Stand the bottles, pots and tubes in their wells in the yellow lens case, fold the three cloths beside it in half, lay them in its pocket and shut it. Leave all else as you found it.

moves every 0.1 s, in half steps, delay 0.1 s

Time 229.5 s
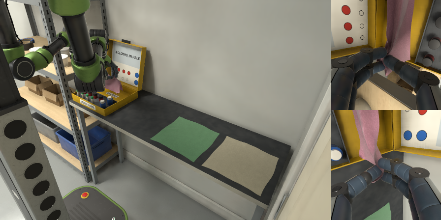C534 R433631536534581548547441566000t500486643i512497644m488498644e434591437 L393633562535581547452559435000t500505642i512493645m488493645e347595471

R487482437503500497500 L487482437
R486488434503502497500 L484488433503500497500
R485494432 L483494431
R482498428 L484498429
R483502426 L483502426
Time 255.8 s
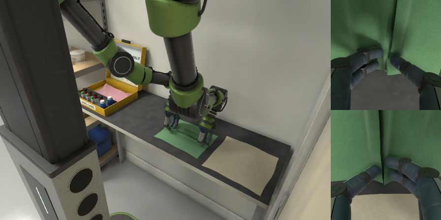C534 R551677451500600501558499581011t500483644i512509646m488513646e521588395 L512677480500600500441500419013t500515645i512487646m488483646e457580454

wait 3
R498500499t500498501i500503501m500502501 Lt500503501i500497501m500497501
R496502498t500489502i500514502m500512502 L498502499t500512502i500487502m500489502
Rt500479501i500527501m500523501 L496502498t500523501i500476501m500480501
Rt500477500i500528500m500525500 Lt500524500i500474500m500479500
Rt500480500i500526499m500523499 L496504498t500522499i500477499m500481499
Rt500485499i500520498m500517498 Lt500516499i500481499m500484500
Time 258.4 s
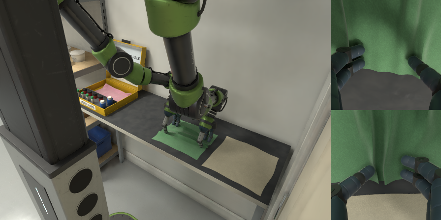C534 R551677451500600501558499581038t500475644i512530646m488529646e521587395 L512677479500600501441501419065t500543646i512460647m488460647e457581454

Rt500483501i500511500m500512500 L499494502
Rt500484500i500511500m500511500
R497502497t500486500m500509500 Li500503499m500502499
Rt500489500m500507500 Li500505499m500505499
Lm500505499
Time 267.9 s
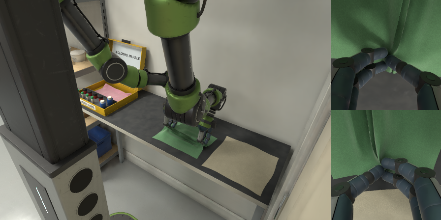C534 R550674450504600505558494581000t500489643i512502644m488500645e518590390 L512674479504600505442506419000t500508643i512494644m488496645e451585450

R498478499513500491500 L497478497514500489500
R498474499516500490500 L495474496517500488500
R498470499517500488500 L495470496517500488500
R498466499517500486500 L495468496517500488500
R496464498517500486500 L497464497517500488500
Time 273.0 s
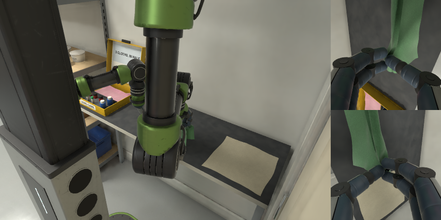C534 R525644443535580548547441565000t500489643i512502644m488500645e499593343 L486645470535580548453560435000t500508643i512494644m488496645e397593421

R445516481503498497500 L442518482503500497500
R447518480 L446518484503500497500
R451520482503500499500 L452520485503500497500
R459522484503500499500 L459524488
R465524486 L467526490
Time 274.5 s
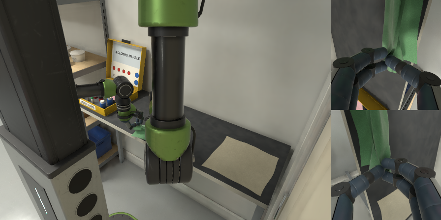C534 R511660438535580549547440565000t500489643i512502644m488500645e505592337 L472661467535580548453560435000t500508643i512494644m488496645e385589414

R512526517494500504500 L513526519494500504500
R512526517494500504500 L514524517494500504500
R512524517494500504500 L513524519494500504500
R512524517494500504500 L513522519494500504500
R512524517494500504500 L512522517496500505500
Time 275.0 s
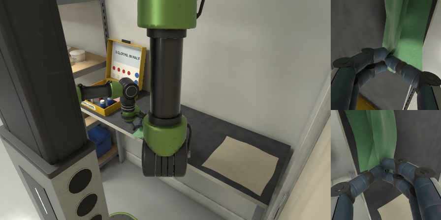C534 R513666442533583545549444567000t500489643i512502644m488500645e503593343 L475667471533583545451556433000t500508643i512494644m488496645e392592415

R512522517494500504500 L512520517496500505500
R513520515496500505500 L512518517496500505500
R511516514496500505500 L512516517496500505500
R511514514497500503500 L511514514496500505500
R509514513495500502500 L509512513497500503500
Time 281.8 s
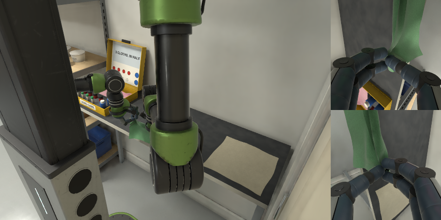C534 R507650433538577552545436562000t500490643i512502644m488500645e509589330 L468650460538577552455564438000t500508643i512494644m488496645e374585414

R496518494 L495518496
R496520494 L496522494
R498522495 L497524497
R499524497 L497526497499500502500
R499528497497498501500 L501526498
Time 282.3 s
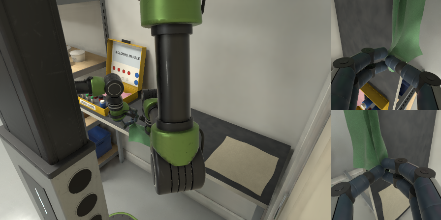C534 R506653432538577552546436562000t500490643i512502644m488500645e509589330 L467654459538577552455564438000t500508643i512494644m488496645e373585414

R500528500 L500528500497500503500
R502528501497500503500 L502530501
R503528503 L503530503497500503500
R504528506497500503500 L506528507497500503500
R506528507497500503500 L507526510497500503500
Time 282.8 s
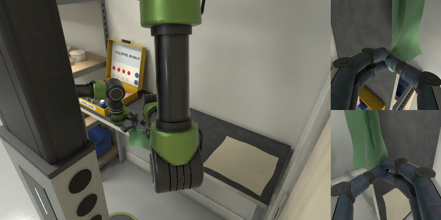C534 R506659432537578551546438563000t500490643i512502644m488500645e509590331 L467660459537578551454562437000t500508643i512494644m488496645e376586414

R508526510497500503500 L509524513495500502500
R509524513496500505500 L510524516494500504500
R512524517494500504500 L513522519494500504500
R514522517494500504500 L515522520496500505500
R516522518494500504500 L516520523496500505500
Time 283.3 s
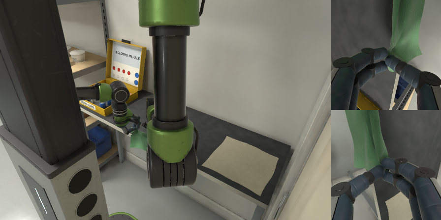C534 R508664435535580548547440565000t500490643i512502644m488500645e506591335 L469665462535581548453559435000t500508643i512494644m488496645e381588414

R515520520494500504500 L516520523494500504500
R515518520494500504500 L516518523494500504500
R514516522 L516516523494500504500
R515516520496500505500 L516514523496500505500
R516514523496500505500 L516514523496500505500
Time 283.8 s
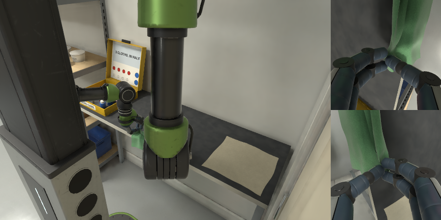C534 R511668439533583545549444567000t500490643i512502644m488500645e504593341 L472669467533583545451555432000t500508643i512494644m488496645e389591415

R517514521494500504500 L516512523496500505500
R517512521494500504500 L516512523494500504500
R515510520 L517510521
R515510520495500502500 L515510520496500505500
R513508519497500503500 L514508517497500503500
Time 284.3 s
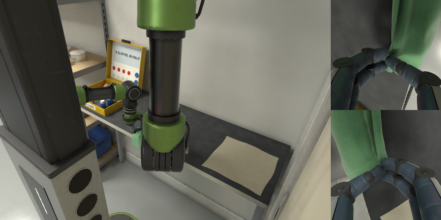C534 R514671443530586542550448569000t500490643i512502644m488500645e502594348 L475672471530586541450551431000t500508643i512494644m488496645e396593417

R512508517497500503500 L512506517497500503500
R511506514497500503500 L510506516497500503500
R509506513 L509506513
R508506510497500503500 L510504511497500501500
R508504510 L508502510497500501500
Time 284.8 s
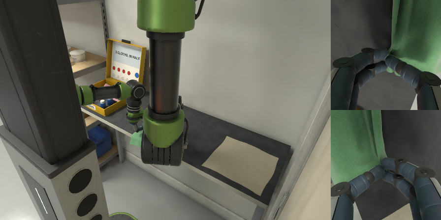C534 R517673447529587540551451571000t500490643i512502644m488500645e502595354 L478674475528587539449549429000t500508643i512494644m488496645e402594420

R506504507497500501500 L507502510
R506502507 L506502507499500502500
hold
R503500503 L503500503
hold
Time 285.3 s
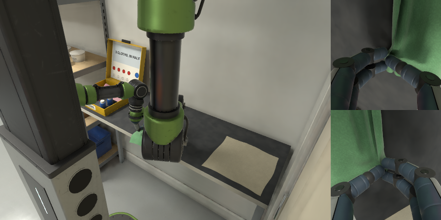C534 R518674449528588538552453571000t500490643i512502644m488500645e502595357 L480674477528588538448547429000t500508643i512494644m488496645e404594422

hold
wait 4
R497498497
hold
hold
hold
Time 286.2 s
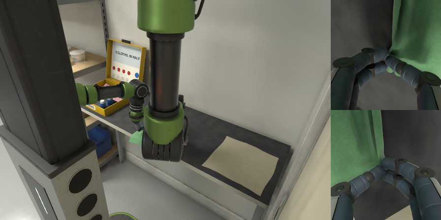C534 R518674449528588538552453571000t500490643i512502644m488500645e502595357 L480675477528588538448547429000t500508643i512494644m488496645e405595422

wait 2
R499498497 L497498497
R498494495 L495496496
R494490493 L494490493501500498500
R493486490503500499500 L493486490503500497500
R491480487505500498500 L491482487
R489476482506500496500 L490478484506500496500
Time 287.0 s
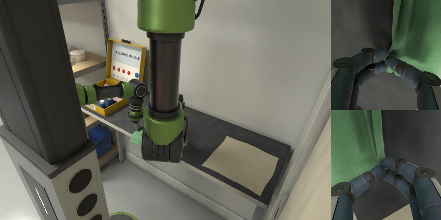C534 R518673448528588538552452571000t500490643i512502644m488500645e502595356 L479673477528588539448548429000t500508643i512494644m488496645e403594421

R486472478507500494500 L487474481506500496500
R484470477507500494500 L485472480507500494500
R482468476508500493500 L485470480507500494500
R482466476510500493500 L483468479507500494500
R483468475510500493500 L484468477507500494500
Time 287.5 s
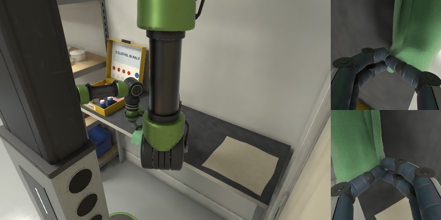C534 R515668444531585542550448569000t500490643i512502644m488500645e502594348 L477669473531585542450552431000t500508643i512494644m488496645e397593418

R481468474509500495500 L483470475509500495500
R480470471507500494500 L481470474510500493500
R478472470507500494500 L479472473510500493500
R477474468507500494500 L478472470508500493500
R476476467510500493500 L477474470508500493500
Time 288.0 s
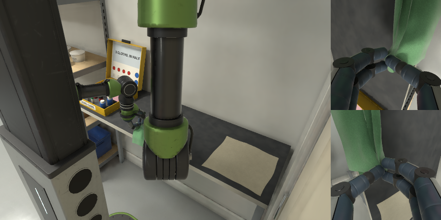C534 R511661439534581547548442566000t500490643i512502644m488500645e504592339 L474662469534582547452558434000t500508643i512494644m488496645e388591414

R474476466510500493500 L477476470508500493500
R475478464509500495500 L477478470509500495500
R476480465507500494500 L477480470509500495500
R476484467507500494500 L477482468507500494500
R477488468507500494500 L478486470507500494500
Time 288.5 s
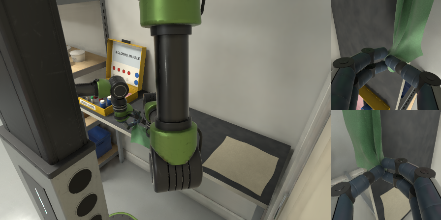C534 R507656433538577552545436562000t500490643i512502644m488500645e509589331 L469657463537577552455564438000t500508643i512494644m488496645e378587414

R477490468506500496500 L478490470507500494500
R480494471506500496500 L480496476
R481500474 L483502479504500495500
R484506477503500497500 L486508483503500497500
R488512483 L489512486
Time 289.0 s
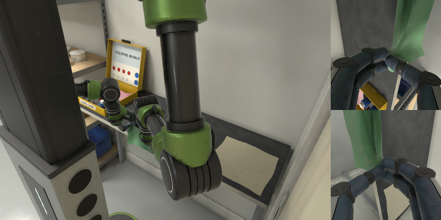C534 R502655426540573555543432559000t500490643i512502644m488500645e516587327 L465656457540574555457568440000t500508643i512494644m488496645e369583417

R491518487 L493518490
R495522491 L496522494
R496526494 L497524497
R498528495 L499526497
R499528497 L500526500
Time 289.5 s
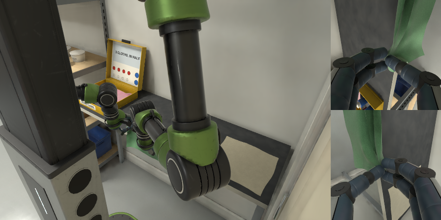C534 R500659424541572556543431559000t500490643i512502644m488500645e519586327 L464660455540573556457569441000t500508643i512494644m488496645e368583419

R499524497499498502500 L500524500
R501522498 L500520500
R500518500 L500516500
R500514500 L500512500
L500508500
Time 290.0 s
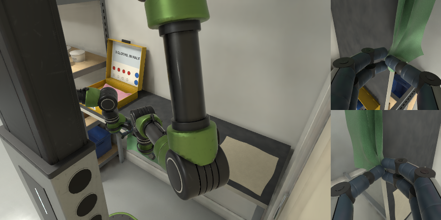C534 R500663424540573556543432559000t500490643i512502644m488500645e519587327 L464664455540573556457569441000t500508643i512494644m488496645e369583419

R498504499
hold
hold
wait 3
R502500501
L500502500
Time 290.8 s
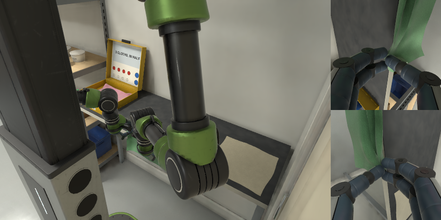C534 R500664424540573556543432559000t500490643i512502644m488500645e519587328 L464665455540573556457569441000t500508643i512494644m488496645e369584419

hold
hold
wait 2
R502500501 L502500501497500501500
R503500503 L503500503
R506502507497500501500 L505502509
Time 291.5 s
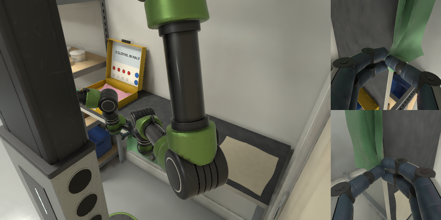C534 R500664424540573556543432559000t500490643i512502644m488500645e518587328 L464665455540573555457568441000t500508643i512494644m488496645e370584419

R510504511 L508504512497500503500
R514506517497502503500 L512508517
R517508521496500505500 L517508521496500505500
R519510526494500504500 L519510526494500504500
R520512529494500504500 L520512529493500506500
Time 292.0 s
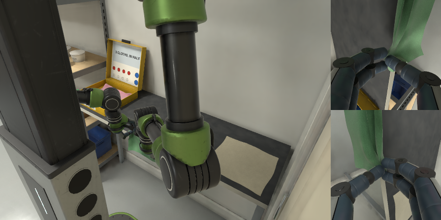C534 R502665427539575554544433560000t500490643i512502644m488500645e515588329 L466666458539575554456566439000t500508643i512494644m488496645e373585416

R522512530494500504500 L522512530493500506500
R522512528494500504500 L522512530493500506500
R522510530493500506500 L522512528493500506500
R522510530493500506500 L521512527493500506500
R521510527493500506500 L519510526493500506500
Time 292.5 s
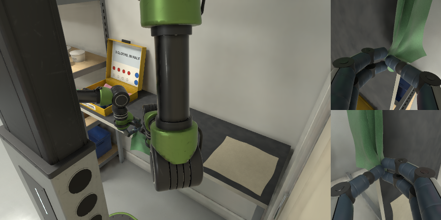C534 R506668432536578551546437563000t500490643i512502644m488500645e508590333 L470669464536579550454562436000t500508643i512494644m488496645e382589414

R519510526491500505500 L517510525492500507500
R518510524491500505500 L517510525490500507500
R518510524491502505500 L517510525490500507500
R518510524493502506500 L518510524493500506500
R518510524493500506500 L516510523493500506500
